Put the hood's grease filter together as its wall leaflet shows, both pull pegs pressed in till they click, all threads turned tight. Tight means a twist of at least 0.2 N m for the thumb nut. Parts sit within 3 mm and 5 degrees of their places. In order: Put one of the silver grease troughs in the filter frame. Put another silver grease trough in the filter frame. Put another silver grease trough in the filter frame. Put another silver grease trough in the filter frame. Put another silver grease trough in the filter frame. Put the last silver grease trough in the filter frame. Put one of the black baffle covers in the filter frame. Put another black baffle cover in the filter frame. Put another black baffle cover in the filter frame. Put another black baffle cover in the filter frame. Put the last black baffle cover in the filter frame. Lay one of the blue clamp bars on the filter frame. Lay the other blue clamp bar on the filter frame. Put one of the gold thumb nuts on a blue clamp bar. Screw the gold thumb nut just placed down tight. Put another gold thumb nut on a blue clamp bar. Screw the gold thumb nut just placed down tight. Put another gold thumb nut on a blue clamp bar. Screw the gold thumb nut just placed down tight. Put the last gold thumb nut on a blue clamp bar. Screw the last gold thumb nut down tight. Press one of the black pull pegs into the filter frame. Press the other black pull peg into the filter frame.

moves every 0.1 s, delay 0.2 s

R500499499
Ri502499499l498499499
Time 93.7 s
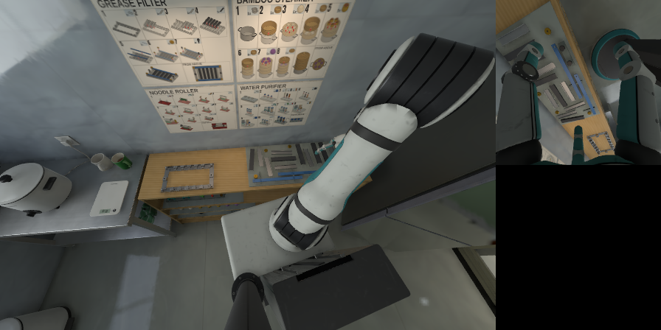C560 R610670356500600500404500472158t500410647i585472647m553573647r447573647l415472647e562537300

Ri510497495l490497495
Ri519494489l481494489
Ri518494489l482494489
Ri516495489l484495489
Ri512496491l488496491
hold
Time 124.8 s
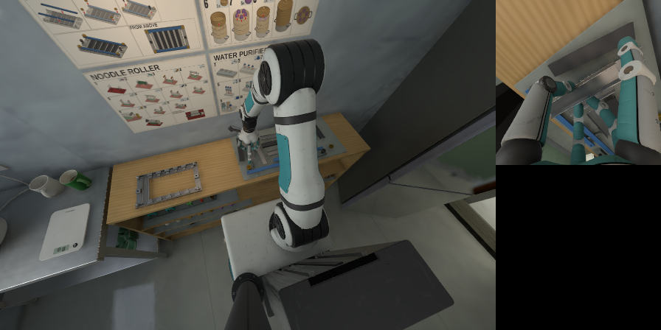C560 R501687384500600500595500531029t500477647i592470644m513518646r487518646l410471645e523546323

R436501473m498490496r502490496l501500500
R436500473
R436500473
R436500473
R436500473499501501500
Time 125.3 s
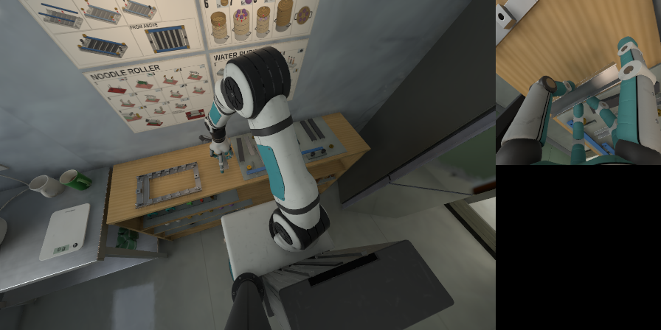C560 R463688369500600500595500531029t500477647i592470644m513518646r487518646l411472645e504548316

R436500473
R436500473
R436500473
R437500473
R437500473500501501500
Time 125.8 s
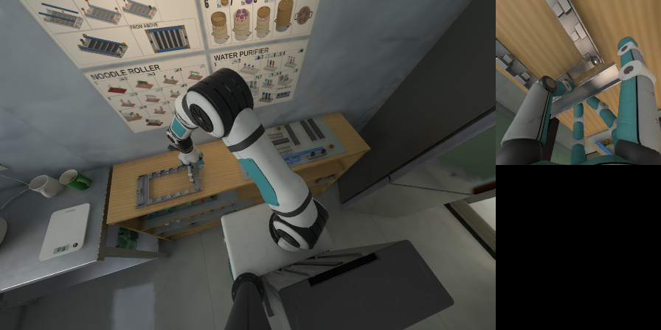C560 R431689356500600500596500530029t500477647i592470644m513518646r487518646l411472645e490554311

R437500472
R436500472m499490496r501490496
R440500474
R447500477
R459500482
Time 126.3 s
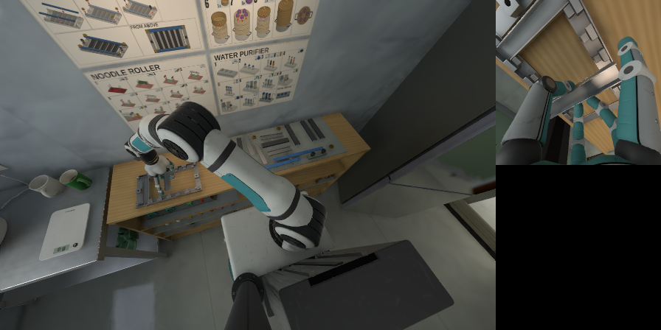C560 R394690341500600500596500529029t500477647i592470644m513518646r487518646l411472645e471570304

R473499488
R486498493500501501500
hold
R500499499
R501499500
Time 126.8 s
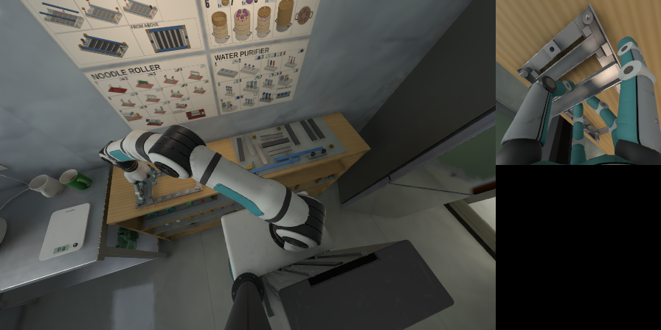C560 R380690336500600500596500528029t500477647i592470644m513518646r487518646l411472645e464579302

hold
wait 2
R503498500
hold
Rm500491497
R502499500
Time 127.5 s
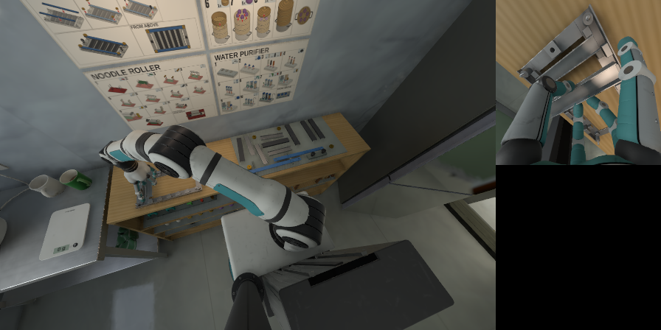C560 R380690336500600500596500528029t500477647i592470644m513518646r487518646l411472645e464579302

hold
hold
R501504499498499502500
R501510499496498505500
R502516500494498506500
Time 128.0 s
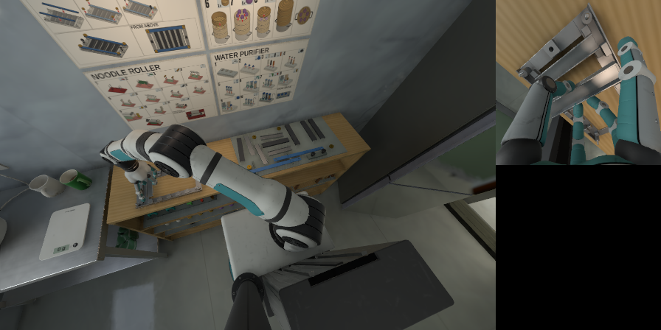C560 R380691336499600499596502528029t500477647i592470644m513518646r487518646l411472645e464579302

R502519500494499507500
R502517499495499505500
R501511500
R501506500498500501500
R501503499497500500500
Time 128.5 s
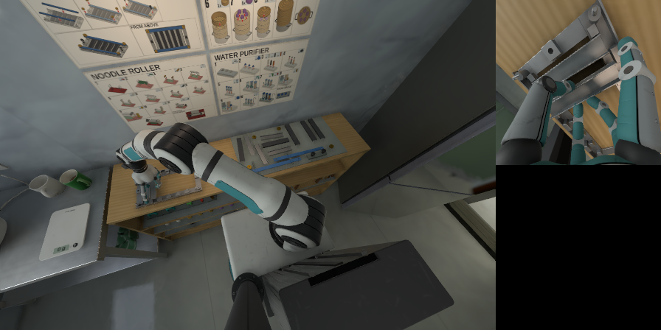C560 R380699336490599490595512530029t500477647i592470644m513518646r487518646l411472645e465581305

R503500500498502499500
R506500501499504499500
R505500501499503496500
R502500501499500493500
R499501502
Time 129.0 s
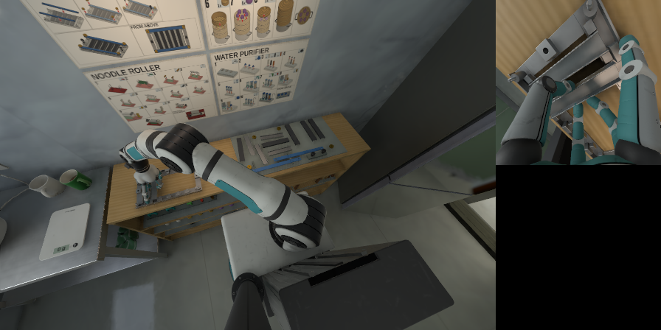C560 R381701336491599488596512526029t500477647i594469643m514518646r487518646l411472645e465583307

R498502502500499499500
R499502501501499503500
R499502500503500506500
R500502500503501505500
R500501500503501504500
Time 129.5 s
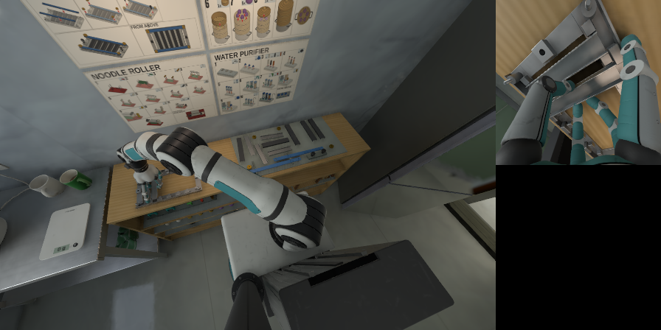C560 R380702337492599489596510527029t500477647i595470643m512518646r486517646l411472645e463585307

R502500501502498502500
R504499502502495501500
R503500501503497499500
R501501499505500496500
R500501497504501497500t500514494i498500501m502492498
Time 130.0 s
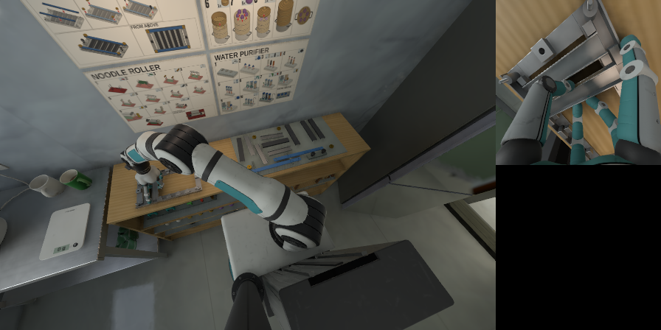C560 R381703337490599493594512531029t500476647i595470643m512517646r486517646l411470644e464583306

R500502497503502499500t500511495m500494498r502493497
R500503497t500504498i499500500m500497499r500497499l500499500
Rt500499500i501500500m500500499r499500500
R501503498
Rt500499500i499500500m501501500r499501500
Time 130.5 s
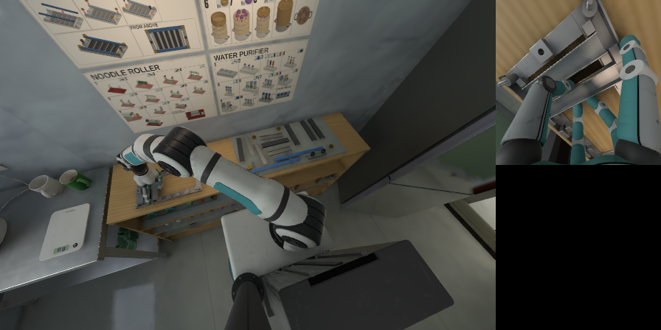C560 R380703336493600495595508529030t500475647i595469643m513518646r486517646l408471643e463584305

Ri500500499r498501500
Rt500498499i501499499m502503500r498502500l501500501
Rt500498499i500499500m502502500r498502500
Ri499500501r499501500l502500501
hold
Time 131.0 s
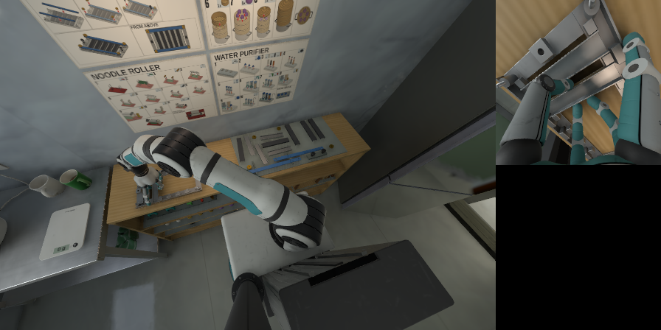C560 R381703336493600496595508529035t500473647i598468641m514520646r484519646l406469642e463583304

Rt500499501l504500502
R501496499
R501492499501500499500l504501502
R501481500501500498500l504501502
R502471499502499497500l502501501
R505467497502493496500t500501500i507498495r500501500l490497495
R510470494502485495500i510497493l484495490
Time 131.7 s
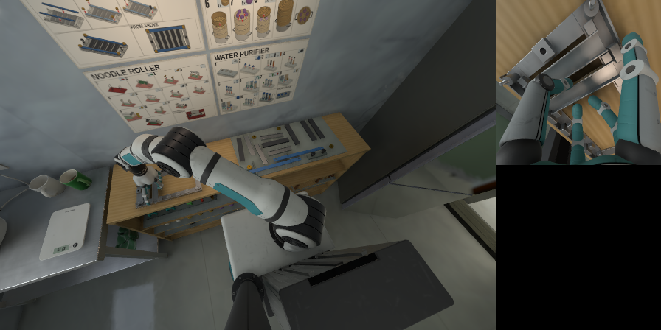C560 R381698336495600498595506529037t500472647i597469642m515521646r483520646l409470644e464580303

R515477492502477497500t500501499i513496490m501501500l485496490
R519485490501471499500i510497492l488497491
R517491490500474500500i507498494r501501500l492498494
R511494493500482500500l495498496
R506497496500491499500i502499498l498499498
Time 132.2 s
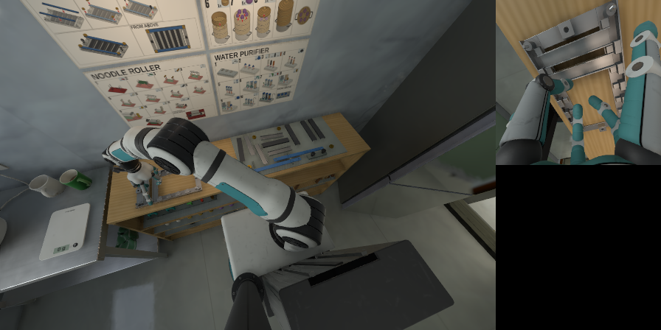C560 R386687333500600500581500558037t500473646i609465633m515522646r484521646l393465634e468571300

R503498498500497499500
Rl499500499
hold
R502499500
R508499504500499501500
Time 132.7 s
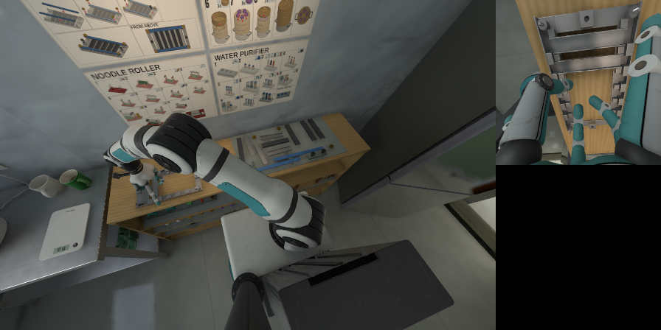C560 R389686331500600500570500571038t500473646i613463629m516522646r484522646l388464630e470568299

R517499509500497501500
R532498518500494500500
R545499526500492500500
R553499531500491500500
R556499533500490500500
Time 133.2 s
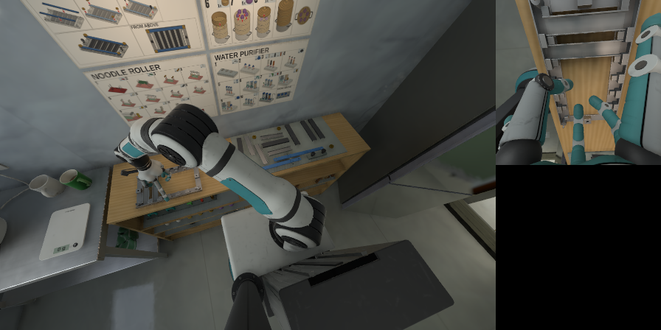C560 R402686339500600500564500577038t500473646i613463629m516522646r485522646l388464629e476562302

R557499534500490499500
R558500534500490499500
R557500533500489500500
R557499533500489500500
R558499534501490499500
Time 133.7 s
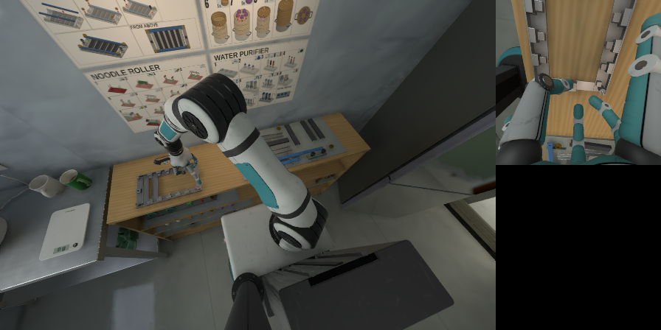C560 R432686356499600500548501588038t500473646i613463629m516522646r485522646l388464629e490553310

R558499534501490499500
R557499533500490499500
R557499533500490500500
R557500534501490500500
R557499534501489499500
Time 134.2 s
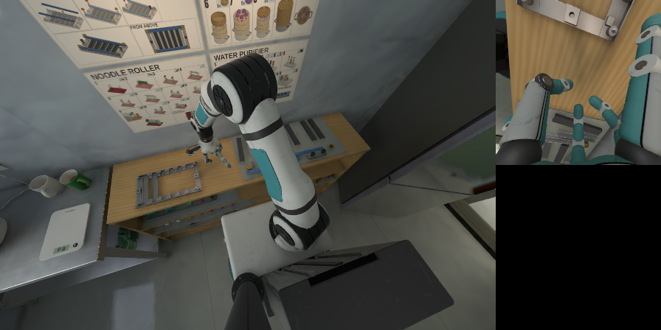C560 R462686374499600499530501595038t500473646i613463629m516522646r485522646l388464629e504549318

R558499533500489499500
R558499534500490499500
R557500534500490500500
R557500534501490500500
R557500533501490499500
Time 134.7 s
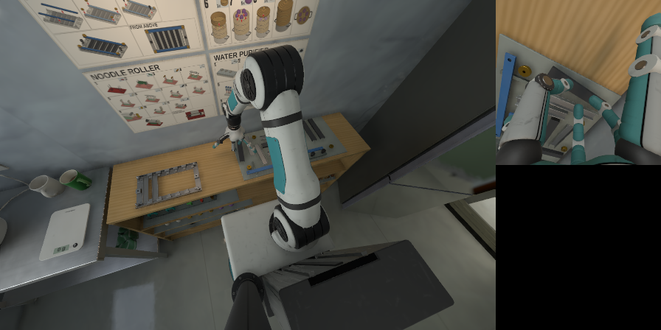C560 R490686390500600499513501599038t500473646i613463629m516522646r485522646l388464629e515549324

R557499534501490499500
R557499534500489499500
R557500533500489500500
R555500532501490500500
R551499530501491499500
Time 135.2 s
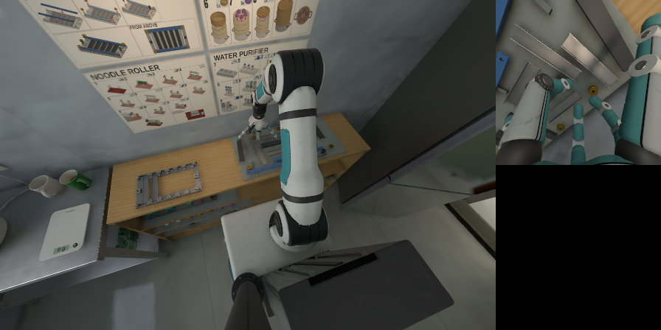C560 R520686408500600499493501600038t500473646i613463629m516522646r485522646l388464629e529554333

R539499522501493499500
R525499514500496499500
R512499506
hold
R500499500501500500500
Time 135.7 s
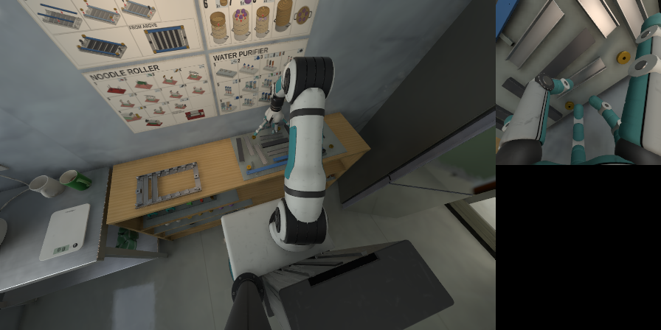C560 R541687420500600499481501598038t500473646i613463629m516522646r485522646l388464629e539561340

hold
R500499499
hold
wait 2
R499499498
hold
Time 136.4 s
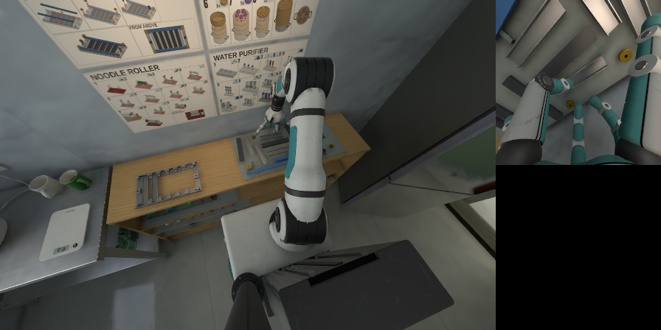C560 R541687421500600500481500598038t500473646i613463629m516522646r485522646l388464629e539561340

hold
hold
R500507499
R500515499
R500524500
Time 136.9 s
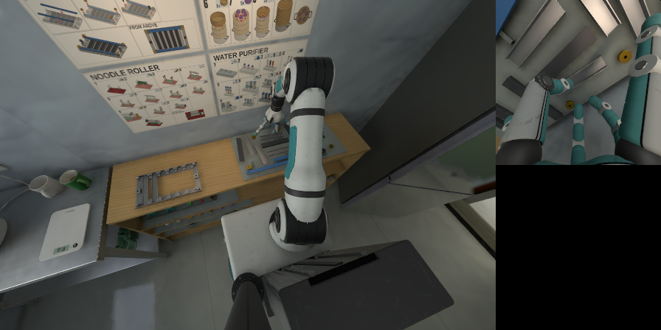C560 R541687421500600500481500598038t500473646i613463629m516522646r485522646l388464629e539561340

R501529500
R501527500
R501519500
R500512499
R500508499
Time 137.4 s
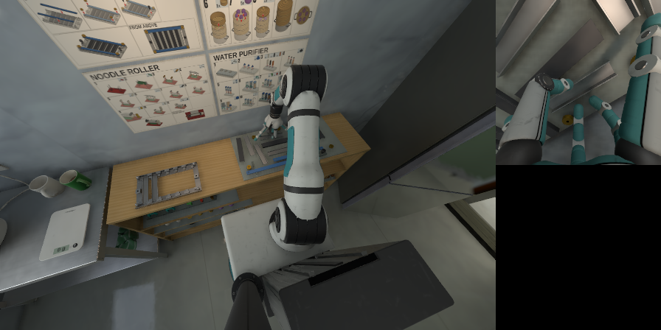C560 R541701421500600500481500598038t500473646i613463629m516522646r485522646l388464629e539569345

R500504499
hold
hold
Rt500503500m498498500r501498500
Rt500504500m498497500r502497500
Rt500504500m498496500
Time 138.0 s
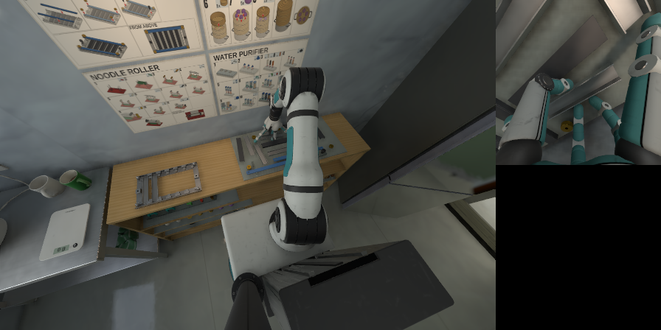C560 R541703421500600500481500598037t500473646i613463629m516522646r485521646l388464629e539570346

Rt500505500m498496500r503496500
Rt500499500m501500500r503496500
Rt500502499m499498499r501498499
Rt500507496i498501502m496495497r503496497l503501503
Rt500512495i495502505m494492496r505493496l506502505
R500498499t500511495i494502505r505493496
R500495499i494502505m496492496r505492496l506502505
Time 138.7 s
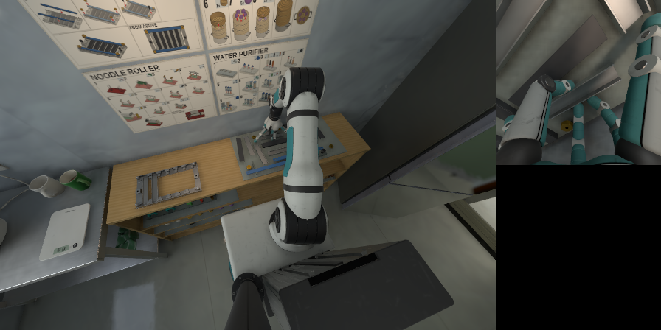C560 R541703421500600500481500598031t500476647i613463629m514519646r486519647l388464630e539570346

R500488499t500510495i494502505r504492496l506502505
R501480499i494502505l506502505
R498473498500501500500i494502505l506502504
R493469496500502500500l506502504
R483471490500504500500m497492496r503492496l506502504
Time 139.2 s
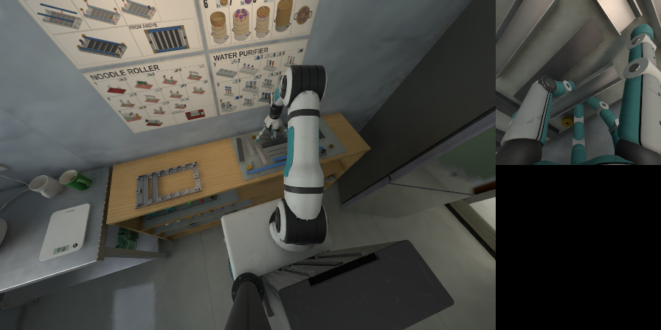C560 R541699420500600500481500598029t500477646i604466637m513519646r488519646l397467638e539568345

R472478483500508500500l506502503
R459486476500512500500
R449494471499514500500
R444499468499516500500m498492497l504501502
R442501466500517500500
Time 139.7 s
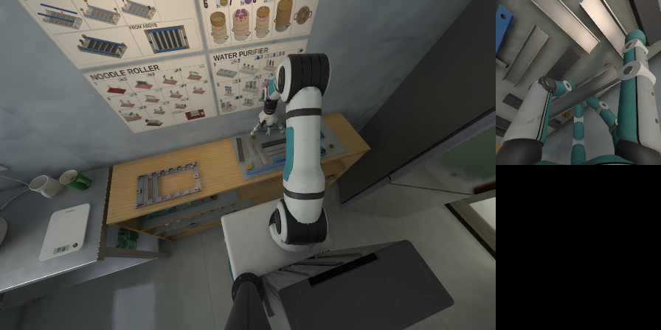C560 R526686413500600500495500600029t500477646i600468640m513518646r487518646l407470643e531556335

R442501466500517501500
R442501466500516501500
R442500467500516501500
R442501467500517501500
R443501467500517501500t500511495r502492497l501500500
